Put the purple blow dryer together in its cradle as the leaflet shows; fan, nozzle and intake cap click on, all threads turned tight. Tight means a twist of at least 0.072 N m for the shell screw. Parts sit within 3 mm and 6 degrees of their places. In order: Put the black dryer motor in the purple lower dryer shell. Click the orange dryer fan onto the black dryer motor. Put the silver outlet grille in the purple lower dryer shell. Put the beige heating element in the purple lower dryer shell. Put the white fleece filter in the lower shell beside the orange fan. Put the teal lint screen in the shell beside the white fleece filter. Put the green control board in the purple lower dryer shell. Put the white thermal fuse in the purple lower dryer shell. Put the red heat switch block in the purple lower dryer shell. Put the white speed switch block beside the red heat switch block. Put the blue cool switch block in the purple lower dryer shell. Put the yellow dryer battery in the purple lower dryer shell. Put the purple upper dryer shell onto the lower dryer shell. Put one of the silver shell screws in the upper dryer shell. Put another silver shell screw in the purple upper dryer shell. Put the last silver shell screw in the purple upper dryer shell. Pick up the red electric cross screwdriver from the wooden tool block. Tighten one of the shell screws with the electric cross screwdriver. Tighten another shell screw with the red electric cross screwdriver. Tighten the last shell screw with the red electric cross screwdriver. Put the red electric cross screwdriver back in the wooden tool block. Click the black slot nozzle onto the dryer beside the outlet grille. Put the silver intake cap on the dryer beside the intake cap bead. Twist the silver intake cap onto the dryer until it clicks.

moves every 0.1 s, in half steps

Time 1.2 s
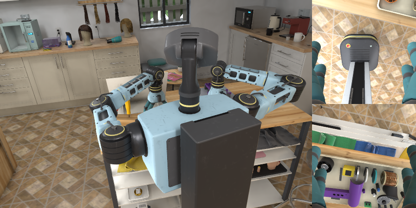C527 R568643507500600500407500463112t519434631i519566631m481566631r481434631e634600469 L494644507500600500593500538112t519566631i519434631m481434631r481566631e441606454

R500498498 L499498496
R509486518505486497500 L474488486509502502500e466484486
R522466554512466491500 L433474469524508504500e416474461
R535446584519448485500 L396460453537512507500
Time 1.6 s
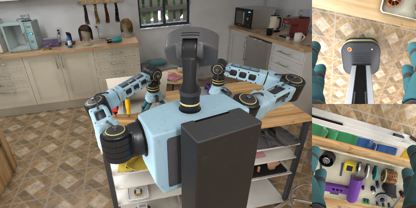C527 R571640512502600503412503453112t519434631i519566631m481566631r481434631e634599470 L488642506498600507593499536112t519566631i519434631m481434631r481566631e436604452

R539436602524438482500 L375454442542514510500
R545432608526434481500 L368452440544514510500
R547432610526432481500 L368450440544516512500
R550432611526432479500 L368452440544516512500
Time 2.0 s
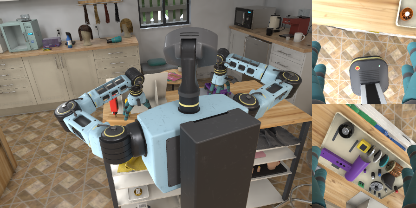C527 R578630530507598518435518426112t519434631i519566631m481566631r481434631e631597473 L467635497495595532596496527112t519566631i519434631m481434631r481566631e414601436

R550432611528432479500 L368450440544516512500
R548432612528432479500 L365452438544514512500
R548432612528432481500 L365452438544514512500
R548430612528432481500 L365452438544514512500
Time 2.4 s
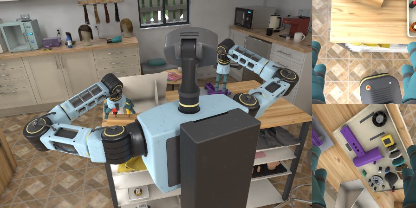C527 R586619549507594534469534411112t519434631i519566631m481566631r481434631e629595476 L446627489494583555598495518112t519566631i519434631m481434631r481566631e399602409

R550432611530432480500 L366452440544514512500
R552432613530432480500 L366452442546514511500
R552432613530432480500 L368452442546514511500
R552432613530432480500 L394460452538512511500
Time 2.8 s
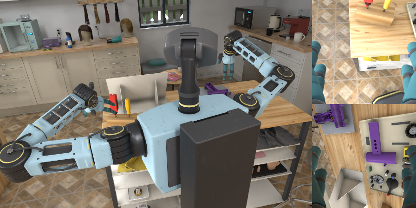C527 R594609567500588548507548412112t519434631i519566631m481566631r481434631e626593479 L425619480495566575600498509112t519566631i519434631m481434631r481566631e399600374

R553432615530432480500e465472533 L432474467
R553432615530432480500
R553434617530432480500
R542446595525446484500
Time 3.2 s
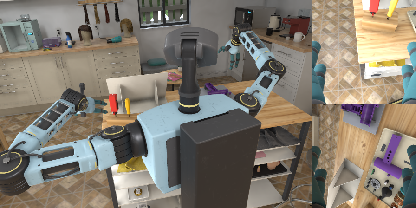C527 R602598586488581557543556429112t519434631i519566631m481566631r481434631e619588485 L419616478495561579600500506112t519566631i519434631m481434631r481566631e403598361

R526464557
R512480524511486493500
hold
hold
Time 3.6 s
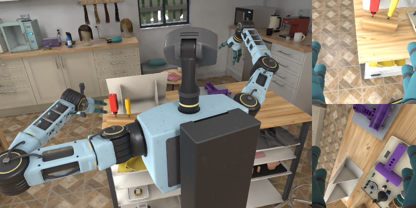C527 R604595591485578560552558437112t519434631i519566631m481566631r481434631e613585489 L419616478495561579600500506112t519566631i519434631m481434631r481566631e403598361

hold
R500500498
hold
hold
hold
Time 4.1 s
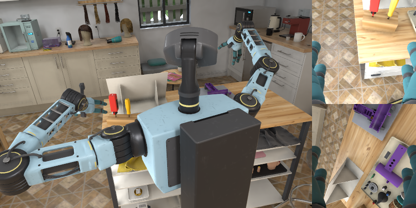C527 R604595592485578561552559438112t519434631i519566631m481566631r481434631e613585489 L419617478495561579600500506112t519566631i519434631m481434631r481566631e403598361

hold
R501498496 L499498496
R501496494
hold
L501498496
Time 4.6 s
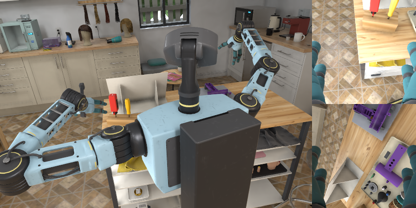C527 R604595591485578561552559438112t519434631i519566631m481566631r481434631e614585489 L419616478495561579600500506112t519566631i519434631m481434631r481566631e403598361

R499498496
hold
hold
B500499501
B502495508
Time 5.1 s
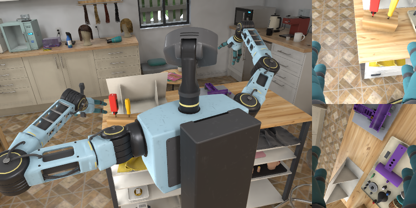C527 R603594591485578561552559438112t519434631i519566631m481566631r481434631e614585489 L419616477495561579600500507112t519566631i519434631m481434631r481566631e403598361

B505486521
B509477535
B512469547
B515462557
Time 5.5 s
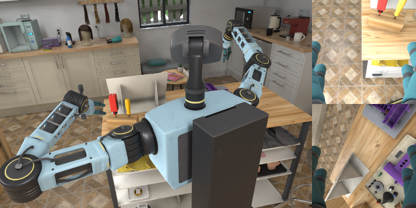C527 R589594607478578559559559444112t519434631i519566631m481566631r481434631e611585503 L418616472486561578598500518112t519566631i519434631m481434631r481566631e414598356

B518456566
B520452572
B521451576
L500500498 B521451576
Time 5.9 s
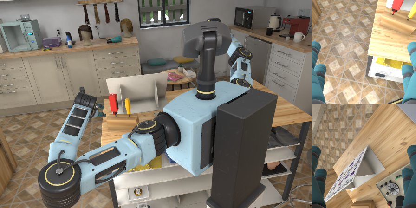C527 R558595632466578553569559458112t519434631i519566631m481566631r481434631e602585534 L420616464469561573592500539112t519566631i519434631m481434631r481566631e439598349

B520452573
B518455568
B516461561
B513467550
